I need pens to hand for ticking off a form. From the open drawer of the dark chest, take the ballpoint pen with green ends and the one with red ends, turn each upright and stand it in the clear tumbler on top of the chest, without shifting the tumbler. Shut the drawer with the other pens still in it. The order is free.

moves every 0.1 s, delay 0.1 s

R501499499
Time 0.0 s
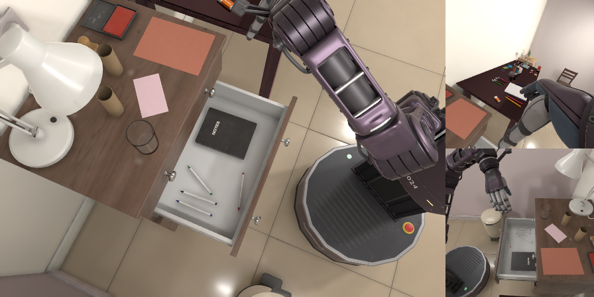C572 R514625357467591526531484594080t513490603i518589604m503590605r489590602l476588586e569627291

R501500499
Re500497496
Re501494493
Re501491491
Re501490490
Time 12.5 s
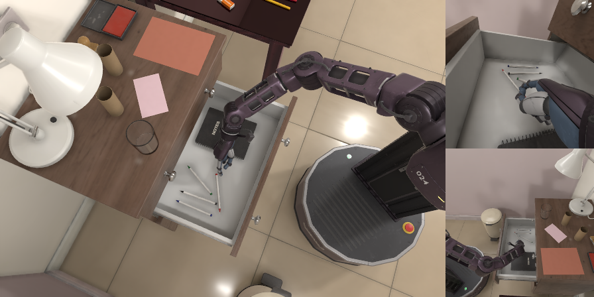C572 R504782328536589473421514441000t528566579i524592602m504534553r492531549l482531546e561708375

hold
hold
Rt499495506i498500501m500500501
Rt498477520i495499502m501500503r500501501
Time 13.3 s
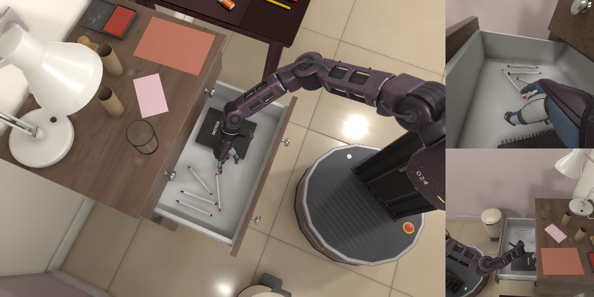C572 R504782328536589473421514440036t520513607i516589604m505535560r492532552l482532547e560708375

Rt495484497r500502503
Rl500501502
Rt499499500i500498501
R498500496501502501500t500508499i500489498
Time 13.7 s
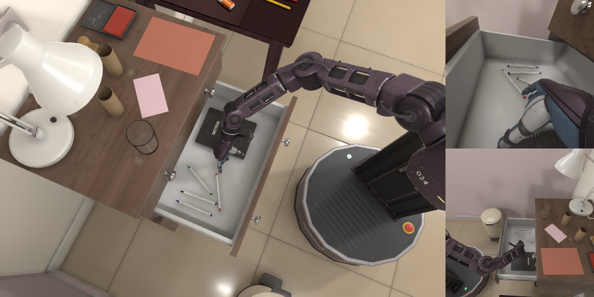C572 R504782328536589473421514440060t513490603i513589604m505536562r492534555l482532550e560708375

R494500490502504503500t500514495i500483490
R488501482503507505500t500512494i500485488
R483503476504510507500i500490489e491500489
R480506474504514509500i501490496
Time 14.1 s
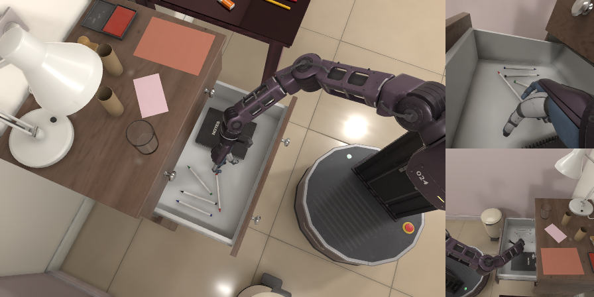C572 R501782323530592473416512446032t517509603i513570594m505536562r492534555l482533550e560709374

R479507475504516511500i501490499
R485507480503517509500t499495490i501495500
R492505486503518507500t499501487i501495499
R496504494503518505500t500509491i500496500
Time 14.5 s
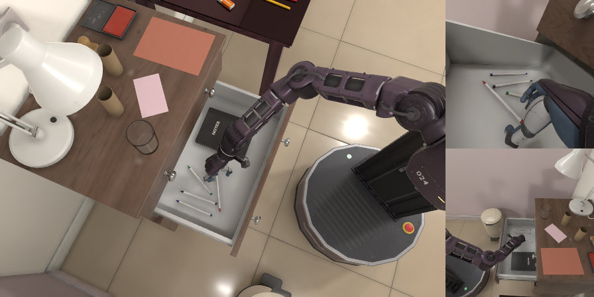C572 R493785314513596474406504466030t513506598i514561592m505536562r492534555l482533550e556710369

R499503497503517503500t500510495
R499503500503514502500t501510498i500498500
R500503500502510502500t500504499
R500503500502505502500
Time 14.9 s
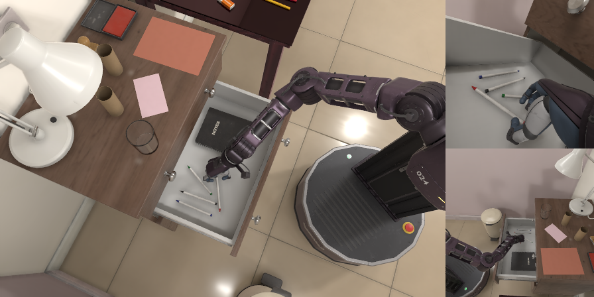C572 R492787313504597476401501487017t514517591i514557592m505536562r492534555l482533550e560715367

R500501500501502501500t500502500
Rt501504500
R501500500t500501500i500498500
Rt501504498i501495498m500500498r500500499l500500499
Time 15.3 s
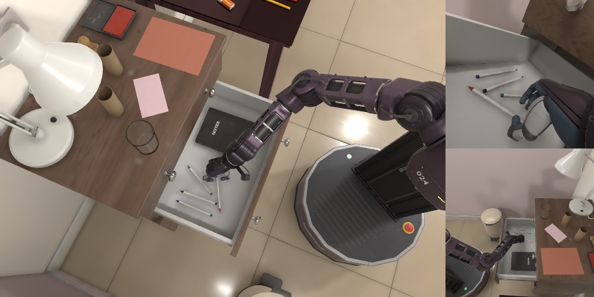C572 R492788313502597476400500490014t514520591i514557592m505536562r492534555l482533550e561717366

R501500499t500501499i500499499m500501500r499500500l501500500
R501501499t501501500i500502500m500500501l501500500
R501503500t500500501m500500501r500500501l500500501
R500505500
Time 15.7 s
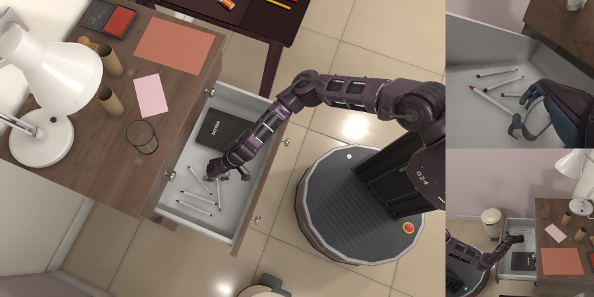C572 R492788313502597476401500490012t514522590i515556591m505537562r491534555l483533550e561718366

R500505500
R500505500500501500500
R501505500
R501505500
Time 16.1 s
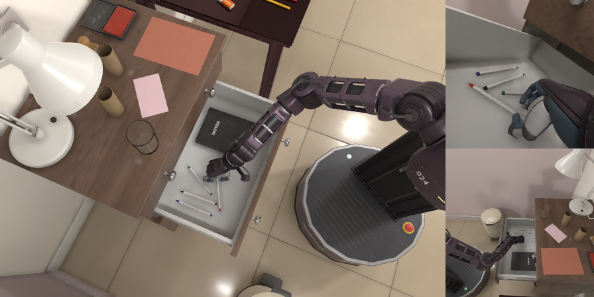C572 R492790314502597476400500491012t514522591i515557591m505537562r492534556l482533551e561719365

R501505500
R501505500
R501505499
R500505500
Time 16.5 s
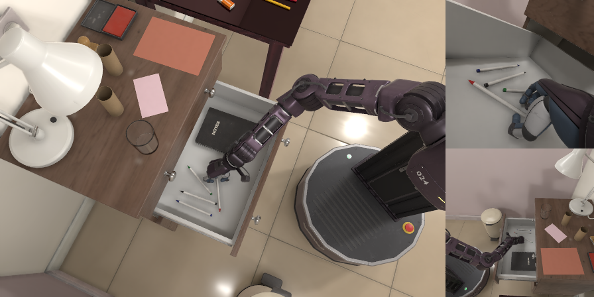C572 R492793314502597476400500491012t514522591i515557591m505537562r492534556l482533551e562720364

R500505500
R501504500
R501503499
R501503499
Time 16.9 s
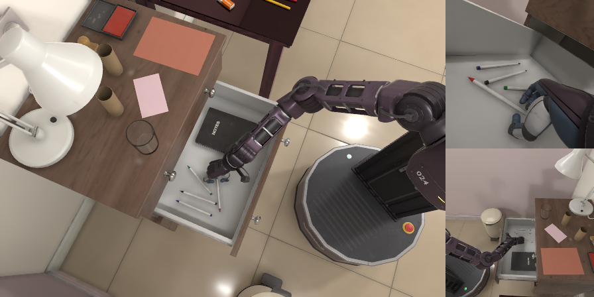C572 R492795314502597476400500491012t514522590i515557591m505537562r492534556l482533551e562721363

R500503499
R500499500
hold
hold
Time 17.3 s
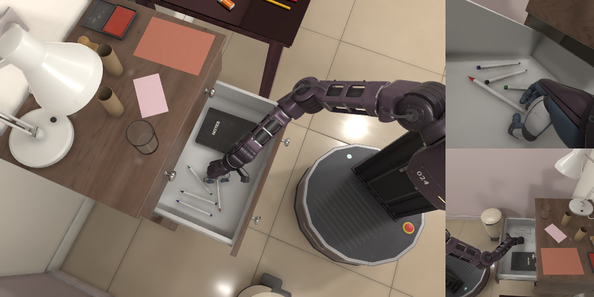C572 R492795314502597476400500491012t514522590i515557591m505537562r492534556l482533551e562721362

R501500499
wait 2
Rt500504500i500496500
R501501500
Rt500504500i500496500
Ri500496500
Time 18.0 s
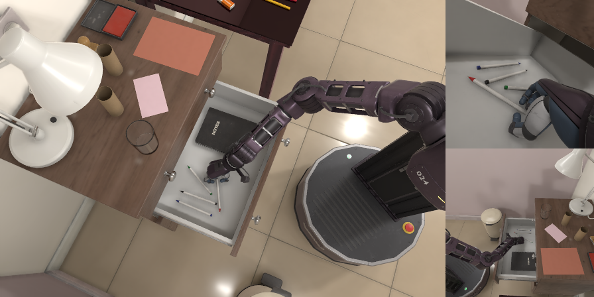C572 R492795314502597476400500491008t514525590i515554591m505536562r492534556l482533551e562721362

Ri500496500
R500501499t500502500i500495500
Rt500497500i500495500
Ri500495501
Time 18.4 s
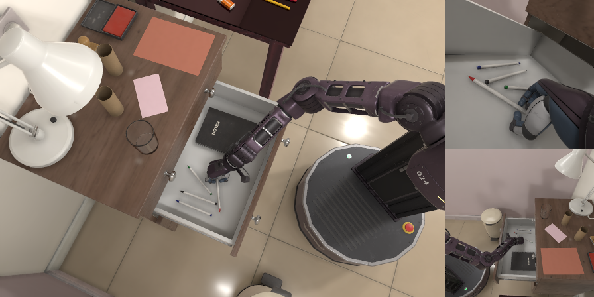C572 R492795314502597476400500491004t514527590i515550591m505536562r492534556l482533551e562721362

Rt500497501i500496501
Ri501496500
R501501500t500503500i500498499r500500499l500500499
Rt501507498i501495497m500500498r500500497l501500498
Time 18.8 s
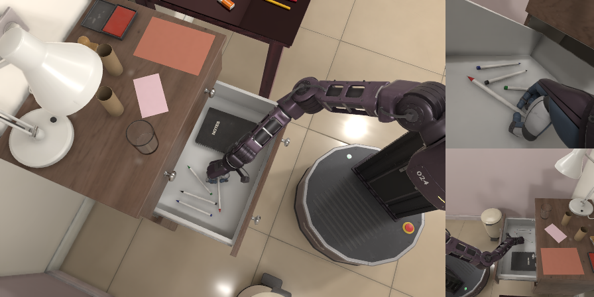C572 R492795313502597476400500491003t514524590i516545592m505536562r492534556l482533551e562721362

R501498500t501509497i501493495m500500497
R500495500l501500498
R500490500i501494497m500500497r500500498l501500498
R501486500t501504499i500496498r500500498
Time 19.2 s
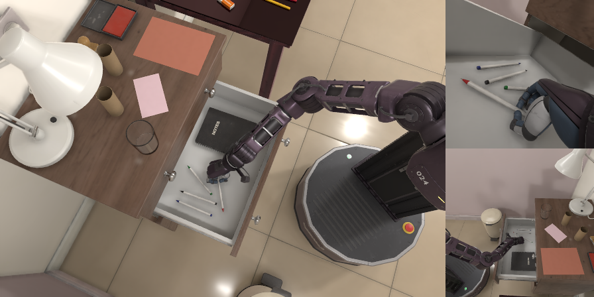C572 R492794314502597476400500491000t515527590i517543591m505536560r492534553l483533548e562721363

R501483499t500503500i499497499m500500497r500500498l500500498
R500481500t500503499r500500498l500500498
R500485499m500500498r500500498
R500489500m500501498r500501498l500501499
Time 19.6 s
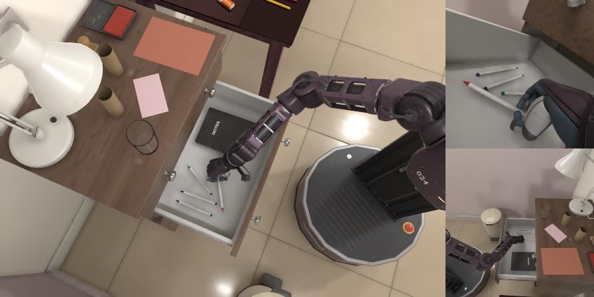C572 R492788314502597476400500491000t514527590i516543592m505537557r492534551l483533546e562718366

R501494499
hold
hold
hold
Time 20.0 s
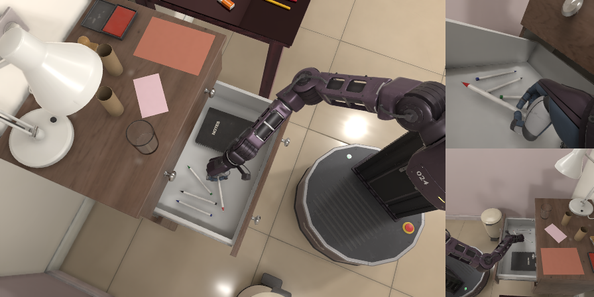C572 R492785313502597476400500491000t514527590i516543592m505538555r492535549l482534545e561717367

R500493499501499501500
R499484499502498502500
R498474497504496504500
R497466496506493505500
R494455496508490507500
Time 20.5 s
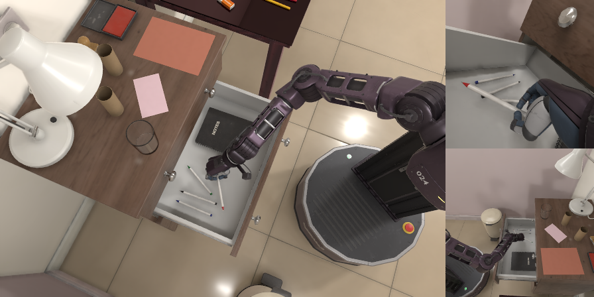C572 R491780313500598479401498488000t514527590i516543592m505538555r492535549l482534545e561714369

R492447496509489508500
R491442498511488510500
R491442500511488510500
R491443502512488510500
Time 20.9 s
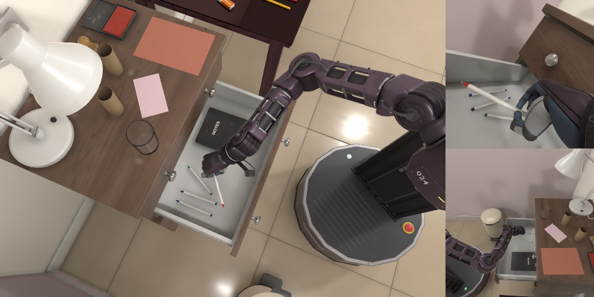C572 R488760312491599491404489473000t514527590i516543592m505538555r492535549l482534545e557705374

R490443504512489511500
R489444506512489511500
R489445508512490512500
R489446510513490512500
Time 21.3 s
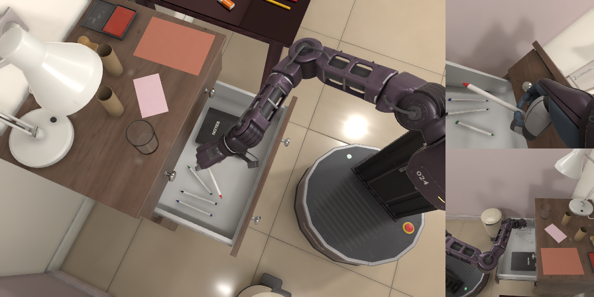C572 R483737315476597505412481456000t514527590i516543592m505538555r492535549l482534545e554694377

R488446511513491512500
R488446513513492512500
R488446514514492513500
R488448515514493513500
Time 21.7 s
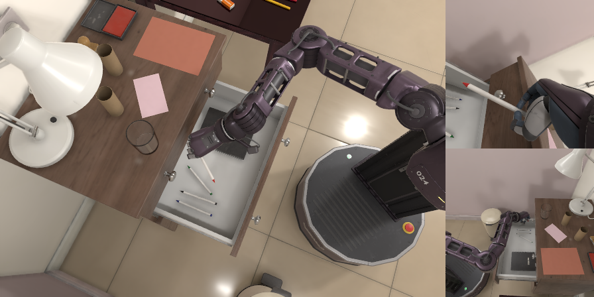C572 R478715320459590518423476441000t514527590i516543592m505538555r492535549l482534545e553685380

R487448516514494513500
R485449517514494513500t501504498r499501499l500501499
R485449518515495513500
R484450519515496513500i501496498
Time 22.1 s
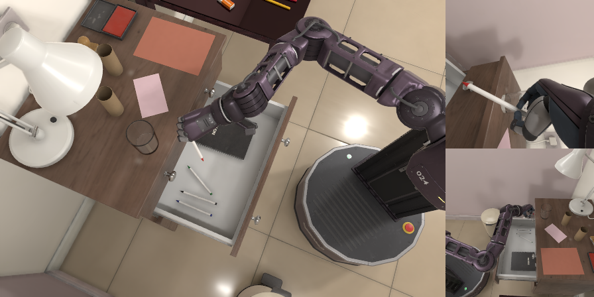C572 R472694327442576529433476430000t514527590i516543592m505538555r492535549l482534545e553679381

R483450518515497513500t501505498i501495497m500500499
R480451518515499514500t501506498i501494497r500501499l500500499
R478453516515500513500t501507497i501494496
R472458510515503512500t502508497i502493496m500500499e482500477
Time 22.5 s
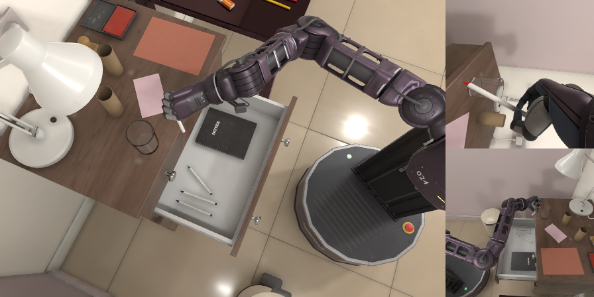C572 R464673335428557541440480422000t514528590i516543592m506538554r491536548l482535544e551677379

R467463503514505511500t502508496i502493495r500500499e477500468
R464475491511507509500t502510496i502491495e473500458
R465488483507507505500t501509496
R472498479504505503500
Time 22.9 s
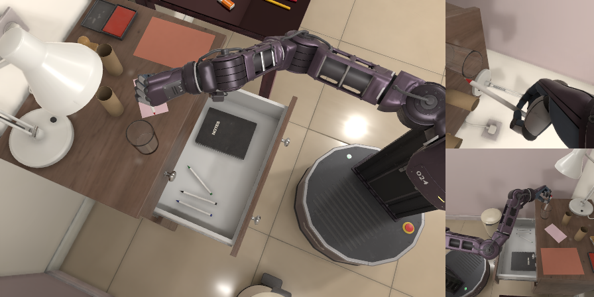C572 R451658337425538554438486423000t515528590i516543592m506538553r491536547l482535543e543677367

R480502482
R489502488
R494502493t501507497i502494496
Rt500504498i501496497
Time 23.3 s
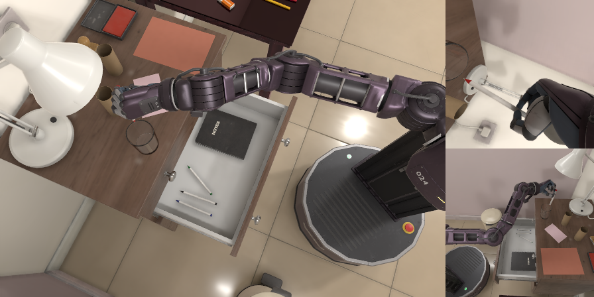C572 R442658331426534558435487425000t515528590i516543592m506537553r491536547l482535543e537677355

Rm500500501r500500501
Rt501505498l500500501
hold
hold
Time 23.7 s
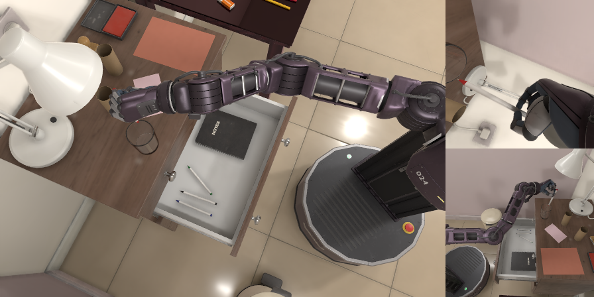C572 R441658330426534558435487425000t514528590i516543592m506537554r491536548l482535543e537677354

hold
hold
R502498499
R503498499
hold
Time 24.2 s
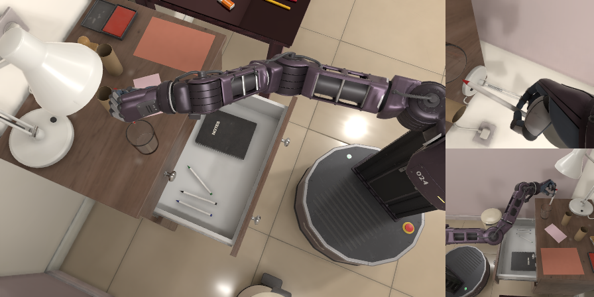C572 R441658330426534558435487425000t514528590i516543592m506537554r491536548l481535544e537677354

hold
R501499500
hold
R501501500
R501506499
R501512499
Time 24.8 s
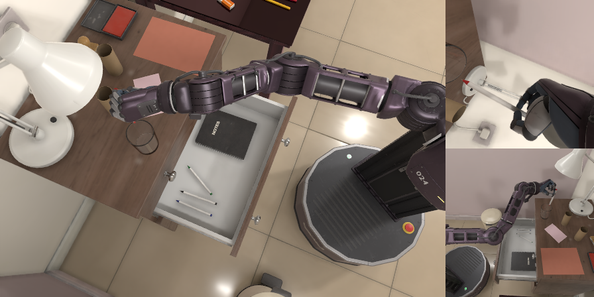C572 R441658330426534558435487425000t514528590i516543592m506537554r491536548l481535544e537677354

R501518499501500500500
R502522499
R502525499
R501527499
